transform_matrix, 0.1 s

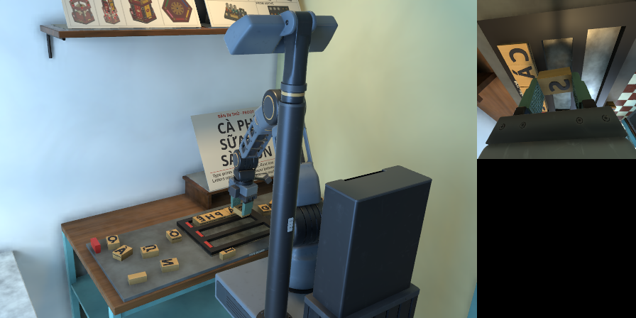R 460 -63 83, 6 1 -100, -99 -15 -6, 49. Base. Camera -711 695 790, 79 -50 -35, -52 -85 4
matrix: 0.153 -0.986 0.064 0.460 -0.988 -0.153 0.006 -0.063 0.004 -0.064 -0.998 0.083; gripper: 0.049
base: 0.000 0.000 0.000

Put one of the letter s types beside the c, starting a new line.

matrix: 0.084 -0.994 0.065 0.458 -0.996 -0.084 0.001 -0.091 0.004 -0.064 -0.998 0.073; gripper: 0.040
